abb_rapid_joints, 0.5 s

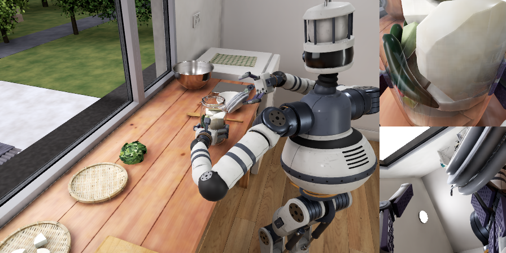R joints 84 13 112 117 -62 -20 -93, 202 202 1112, -35 93 10, -49 -9 -87, 83. L joints 136 120 34 131 -41 -20 99, 346 259 883, 74 -65 -18, -66 -75 0, 117. Torso joints 429. Camera -664 794 1572, 79 -33 -52, -39 -92 -2
T_ROB_R: MoveAbsJ [84.0,13.5,111.9,117.2,-62.3,-20.5,-93.4], vmax, fine, tool0;
T_ROB_R: g_MoveTo 83.4;
T_ROB_L: MoveAbsJ [136.1,119.9,34.3,131.1,-40.7,-20.2,98.9], vmax, fine, tool0;
T_ROB_L: g_MoveTo 116.6;
Set_torso [429.0];

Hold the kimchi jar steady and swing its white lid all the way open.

T_ROB_R: MoveAbsJ [98.2,14.8,106.3,121.5,-72.7,-29.8,-95.2], vmax, fine, tool0;
T_ROB_R: g_MoveTo 100.0;
T_ROB_L: MoveAbsJ [136.0,120.2,34.9,131.2,-40.6,-20.7,99.0], vmax, fine, tool0;
T_ROB_L: g_MoveTo 106.8;
Set_torso [428.0];
